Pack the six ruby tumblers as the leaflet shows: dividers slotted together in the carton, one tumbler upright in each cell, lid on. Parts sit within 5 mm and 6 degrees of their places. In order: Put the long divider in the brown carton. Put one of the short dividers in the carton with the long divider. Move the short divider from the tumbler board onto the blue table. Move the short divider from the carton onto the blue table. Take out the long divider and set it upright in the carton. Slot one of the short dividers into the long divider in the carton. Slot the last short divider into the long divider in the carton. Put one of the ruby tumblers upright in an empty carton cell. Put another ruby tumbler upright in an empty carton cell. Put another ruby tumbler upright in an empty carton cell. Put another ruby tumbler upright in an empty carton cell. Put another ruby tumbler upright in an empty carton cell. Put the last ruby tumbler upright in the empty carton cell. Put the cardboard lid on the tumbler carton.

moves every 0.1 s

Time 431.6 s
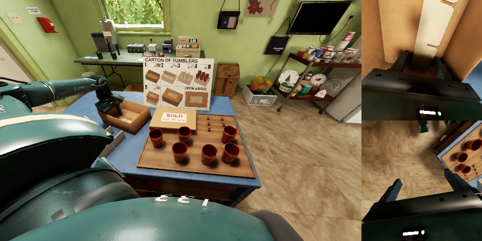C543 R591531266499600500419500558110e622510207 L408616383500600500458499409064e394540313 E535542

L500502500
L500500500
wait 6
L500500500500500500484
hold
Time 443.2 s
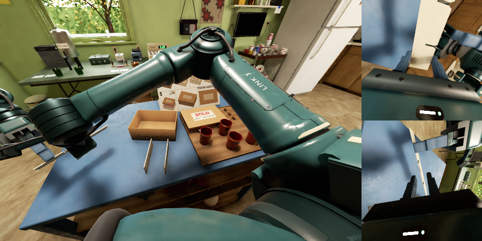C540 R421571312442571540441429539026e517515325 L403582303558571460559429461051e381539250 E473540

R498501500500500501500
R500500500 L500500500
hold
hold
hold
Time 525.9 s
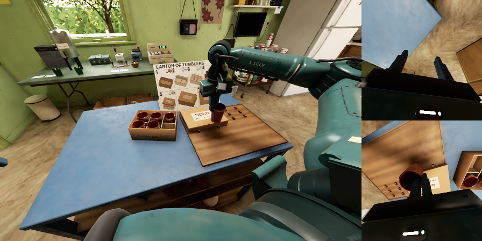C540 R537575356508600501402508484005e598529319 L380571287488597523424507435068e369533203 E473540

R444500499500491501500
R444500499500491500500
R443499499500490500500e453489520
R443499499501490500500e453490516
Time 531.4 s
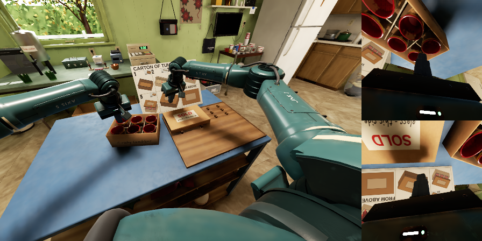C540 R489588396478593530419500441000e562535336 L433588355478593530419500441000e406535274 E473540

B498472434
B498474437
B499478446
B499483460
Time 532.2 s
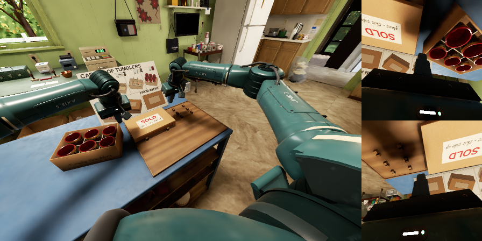C540 R489588396478593530419500441000e562535336 L433588355478593530419500441000e406535275 E473540

hold
hold
hold
hold
E505500
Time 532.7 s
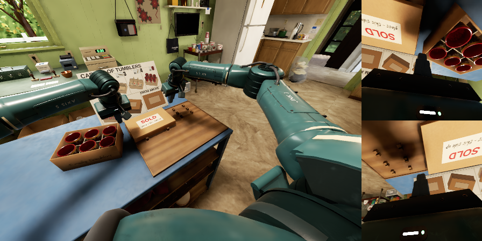C540 R489588396478593530419500441000e562535336 L433588355478593530419500441000e405535275 E473540

E526499
E557496
E585494
E597493
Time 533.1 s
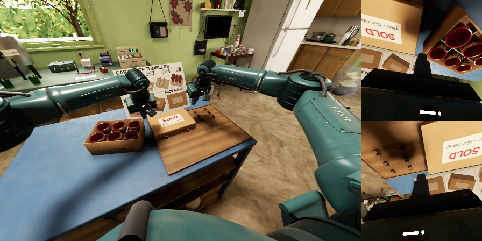C539 R530589393486593534407500463000e586536317 L465588368486593535407500463000e419535296 E487539

E587494
E558496
hold
hold
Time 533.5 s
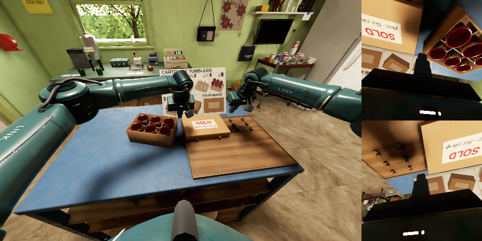C538 R570589381495593537401500487000e605536293 L501589372495593537401500487000e438535314 E502538

hold
hold
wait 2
R499511499 L500511501
R499522499 L501522502
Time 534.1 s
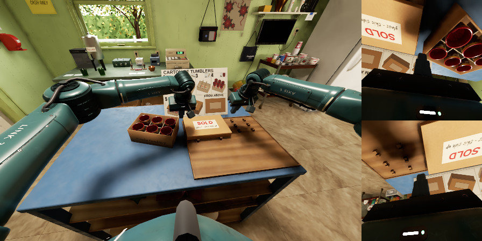C538 R571591380495593537401500488000e606537293 L502590372496593537401500488000e439536315 E502538

R499529499499501500500 L502529503
R499529499 L502528504
R498526499500501500500 L501526502
R498521499 L501521502
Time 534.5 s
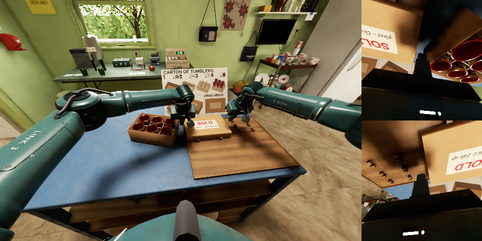C538 R571603380496593536401500489000e605542293 L502602373495593537401500488000e441542315 E502538

R498517499 L502517501
R498514500 L503514500
R497510500 L504509500
R496505499 L504505501
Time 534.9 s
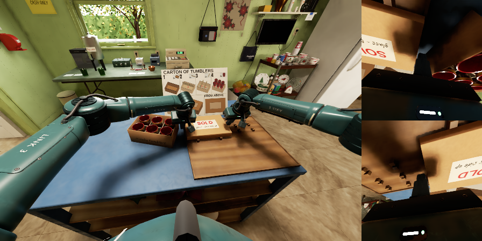C538 R570609379496593536401500489000e604545294 L503608373495593537401500488000e443545315 E502538

R495502499 L504502500
R495501499 L504500500
R496500499 L504500501
R495500499 L505500501
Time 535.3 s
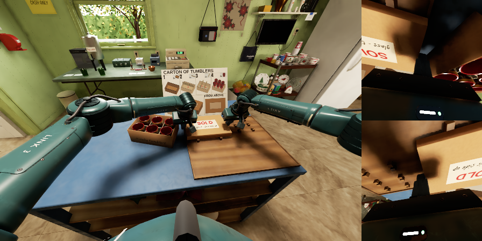C538 R569610379496593536401500490000e604545294 L505609374495593537401500487000e444546315 E502538

hold
R494500500 L506500499
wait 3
R493500500
L507500499
R492500499
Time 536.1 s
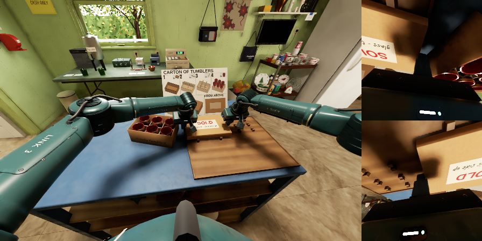C538 R569610379498593537400501490000e604545294 L505609374494593537401499487000e445546315 E502538

hold
hold
L508500499
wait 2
R492489499 L508488499
R492477499 L507476499
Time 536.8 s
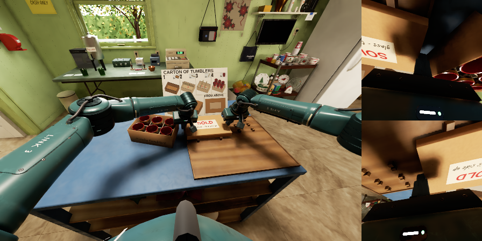C538 R569608379498593536400502490000e604544294 L505608374493593537401498487000e445545315 E502538

R491467499 L507467499501501499500
R490466498 L506465499
R486467498499499502500 L501466499500502498500
R479469496499500502500 L493468500500503498500
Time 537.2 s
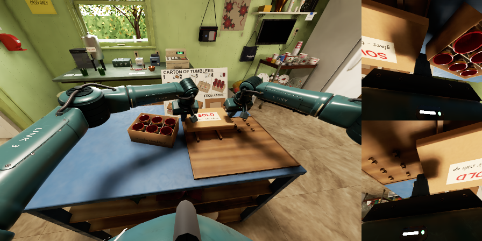C538 R568595379498593536400501491000e604538294 L504594374493593537401498487000e443538315 E502538

R465476493500502502500 L480476501500505499500
R455485489500504502500 L469484501500506498500
R448493488500505502500 L462493501500507498500
R445497488500505502500 L460497502500508498500
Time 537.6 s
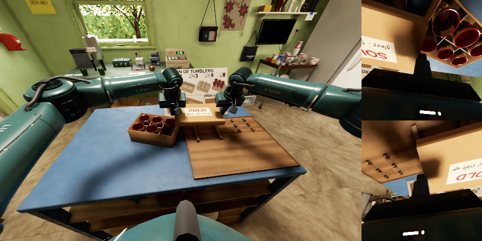C538 R553588376500593536400501498000e599534297 L489587375496593537400497494000e429534313 E502538

R445500487500505502500 L460499502500508498500
R445500486500505502500 L460500501500507498500
R445500487500505502500 L460500501500507498500
R445500487500505502500 L461500501500508499500
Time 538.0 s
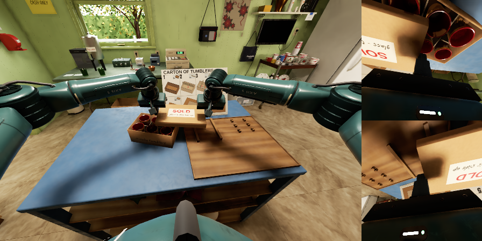C538 R535588371503593536400501507000e587533303 L471587376499593537400498503000e411535308 E502538

R445500487500505502500 L461500501500508499500
R445499487500505502500 L461500501500507498500
R445499487501504502500 L462500501500507498500
R448499488501504502500 L464500501500507498500
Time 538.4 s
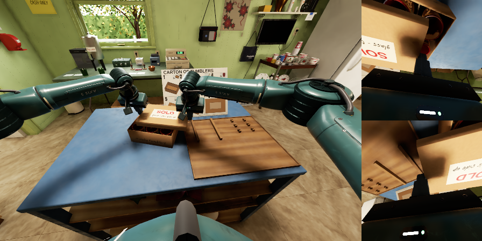C538 R512589366507593535402501517000e571533308 L449588378503593537401498514000e398537300 E502538

R458499490500503502500 L474500501500506499500
R468499492500502502500 L484499500500504499500
R480500496 L495499499
L502499499500502498500
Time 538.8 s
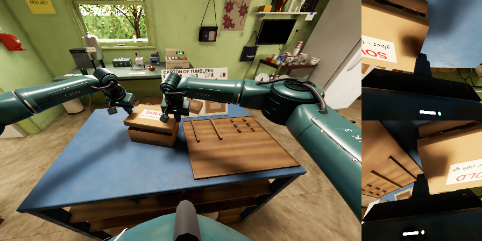C538 R501589364509593535403501522000e561533309 L438588378505593537402498519000e393538296 E502538

R493499499
hold
hold
R493502501498498501500 L506506499497500498500
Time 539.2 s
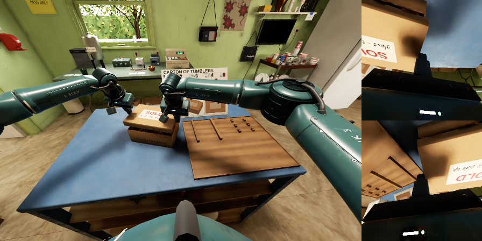C538 R500589364509593535402501522000e561533309 L438588378505593537402498519000e393538296 E502538

R492506502496498500500 L506512499495500497500
R492508501496498500500 L506514499496500497500
R493507500 L506510499497500497500
R495504500 L508506499
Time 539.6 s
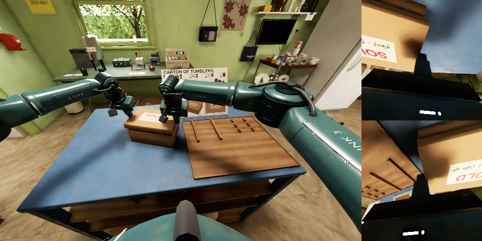C538 R500592364510595530402504521000e558535309 L437593378506595532402501518000e394540297 E502538

R496502500500499502500 L510503499
R496503499500499503500 L510501498500501500500
R495504498 L509500498
R494502497501498503500 L508500497
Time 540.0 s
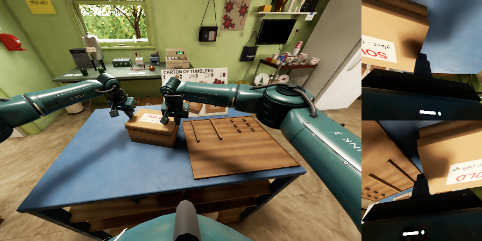C538 R501594364509595530402503521000e559536309 L438594378505595532402499518000e395540298 E502538

R492501497 L506500496501501499500
R492501497502499502500 L506502496502501499500
R493503498503499501500 L507503498503501498500
R494504499504499501500 L508504499503501497500
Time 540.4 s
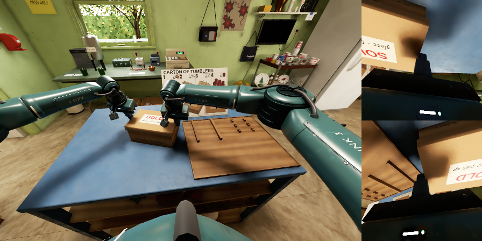C538 R500595364509594533402502521000e560536309 L438595377505594534402499518000e393540296 E502538

R493505499 L508505499502501497500
R494506500 L508506499501501498500
R494507500501498502500 L507507499
R494506500 L508507499
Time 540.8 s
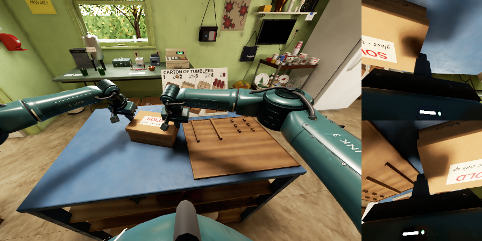C538 R500599364509593535402502521000e560537309 L438598377506593536402499518000e392542296 E502538

R493505500 L507507499
R493503499
R494501499 L508501499
hold
hold
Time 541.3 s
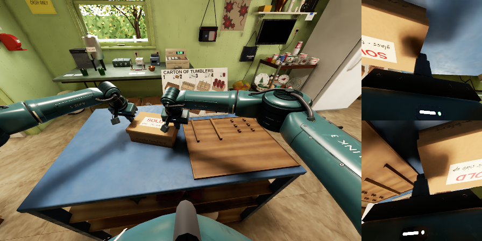C538 R500600364509593535402502521000e560538309 L438600377505593536402499518000e392543296 E502538

R499499499 L502500500
R504498497 L497499500
R508491493 L492492497
R512483489500500500540 L488483493500500499540
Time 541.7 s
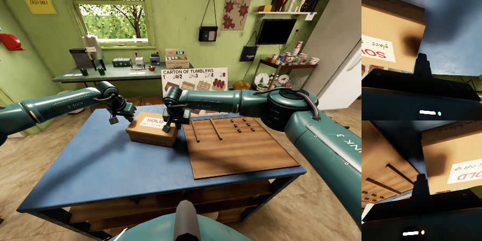C538 R502599362508593535402500520000e563537309 L436599377507593536402500519000e391542294 E502538

R515474483500500500540 L485474488501500500540
R517469479500500500540 L481469485500500500540
R518466478500500500540 L480466484500500500540
R517468479500500500534e523478492 L481468485500500500532
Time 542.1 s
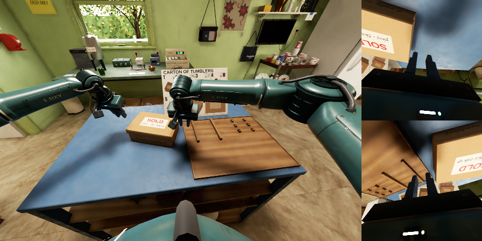C538 R509586354507593536402500520026e574530307 L429586371507593537402500519027e384538288 E502538

R514474483 L485474488
R511482488 L490482492
R506491494 L494491496
hold
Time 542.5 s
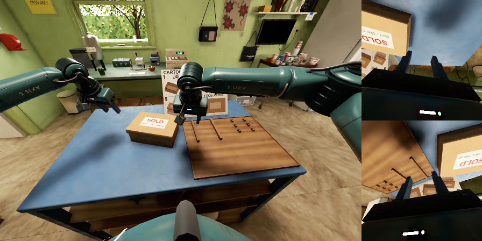C538 R513578348507593536402500520051e580524304 L424577367507593537402500519050e381536283 E502538

hold
hold
R500500500
hold
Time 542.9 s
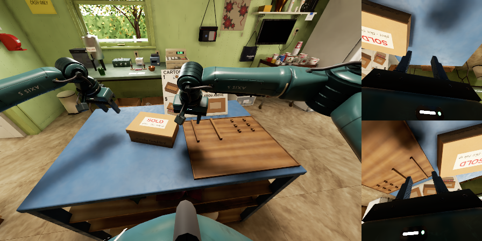C538 R513578348507593536402500520051e579524304 L424577367507593537402500519050e381536283 E502538

hold
hold
hold
hold
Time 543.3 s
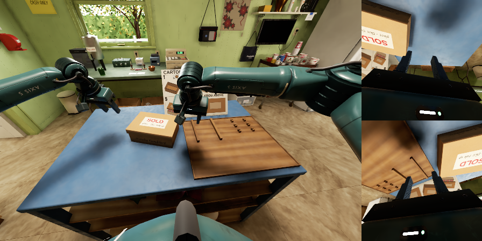C538 R513578348507593536402500520051e579524304 L424577367507593537402500519050e381536283 E502538

done
